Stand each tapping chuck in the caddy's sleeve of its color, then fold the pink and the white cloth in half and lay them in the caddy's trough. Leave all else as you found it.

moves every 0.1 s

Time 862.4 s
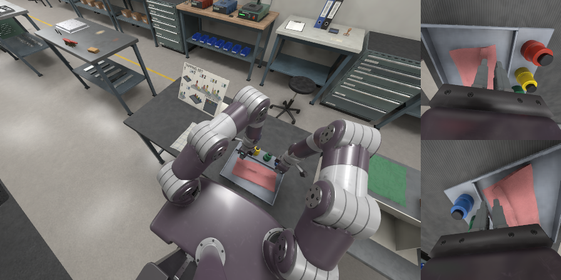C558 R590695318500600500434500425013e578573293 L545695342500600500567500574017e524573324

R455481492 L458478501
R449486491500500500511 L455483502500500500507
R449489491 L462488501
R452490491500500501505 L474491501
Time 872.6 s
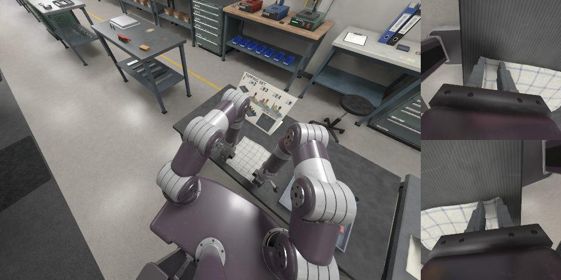C558 R564713305500600500430500428027e564586303 L524713346500600500570499572030e517586338

hold
R501501501501500500493 L501502501500500500493
R502501502 L501502502
R502501501500500500495 L501502502500500500495
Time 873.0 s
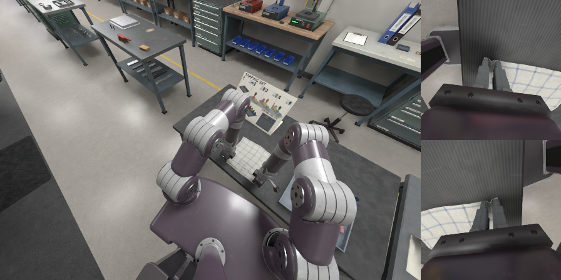C558 R565713306500600500430500428014e564586303 L524713346500600500570500572014e517586338

R502501501e501501502 Le498503498
R501501501500500500495e501502501 L500502501500500500495e498503499
R502501501 L501502502
hold
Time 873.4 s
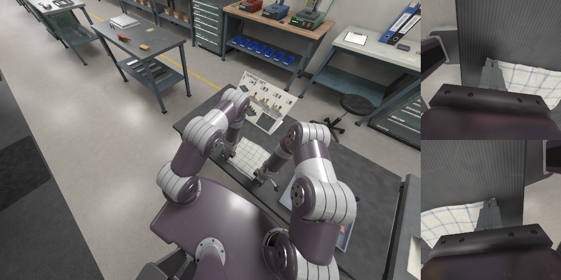C558 R565712306500600500431500428002e565585303 L524712347500600500570500572002e517586338

R502501501 L501502502
R502500501 L501501503
R502495501 L501495503
R502488501 L501489502
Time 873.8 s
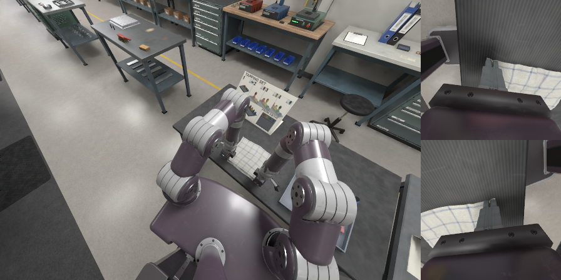C558 R565711306500600500431500428002e565584302 L524711347500600500570500572002e516585338

R500484499 L500484500
R499484497 L499483499
R499489497 L498489498
L499495499
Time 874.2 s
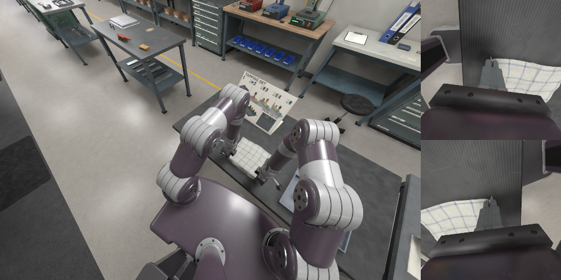C558 R565706306500600500430500428002e564579300 L524706347500600500570499572002e515580336

hold
hold
R502492501 L501492501
R504482503 L503483503
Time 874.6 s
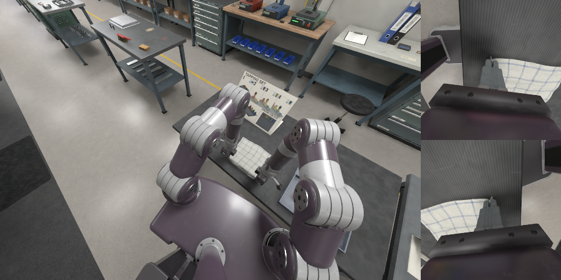C558 R566705306500600500430500428002e564578299 L525705347500600500570500572002e515579335

R508471505 L507471505
R512463507 L510463506500499500500
R518458509500497500500 L514457507500497501500
R522456511499495500500 L516456505500496501500
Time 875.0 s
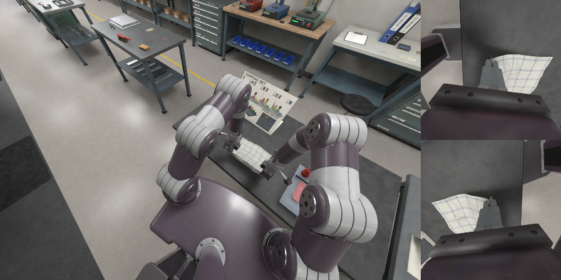C558 R571691310500600501431500427002e567565292 L529691350500600500568499573002e512568330

R525455511499495499500 L517456504500495500500
R526455511499495499500 L518455504500494500500
R526455511500494499500 L518455504499494500500
R526455511500494500500 L518456504500495501500
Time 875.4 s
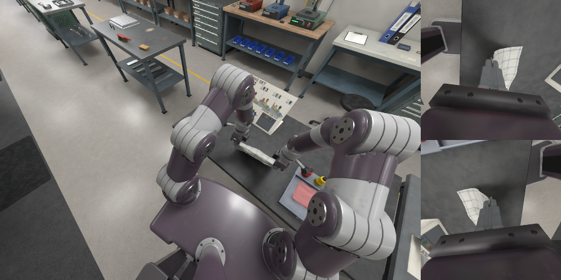C558 R579675314500600500436500423002e569554283 L535675351501600500563499577002e509557323

R526455512499494500500 L518456503500495501500
R526456511499495499500 L518456503500495500500
R525458511500495499500 L516457504500495500500
R522461510500495499500 L515461504500495501500
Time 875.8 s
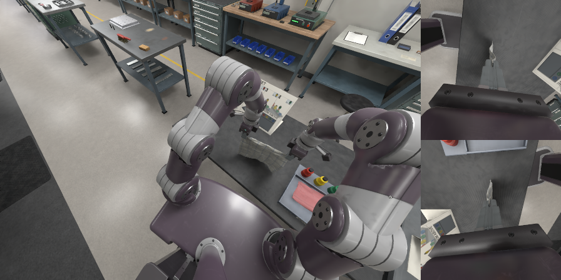C558 R590656320500600500442500418002e571547275 L543657353501600500558499582002e506550317

R518469507499496499500 L511469502500496501500
R513479505499497499500 L507479502500497500500
R507489503 L503488501500498500500
R503496500
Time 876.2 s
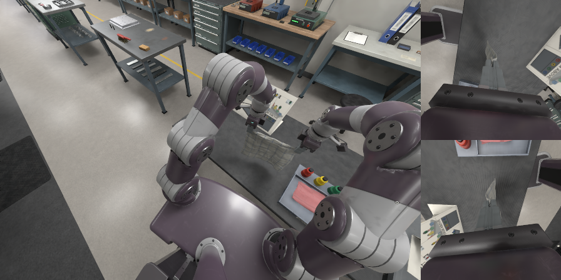C558 R596645323499600500447500415002e572546273 L548645354501600500553500585002e506547315

hold
hold
B500499500
R501500499 B501494498
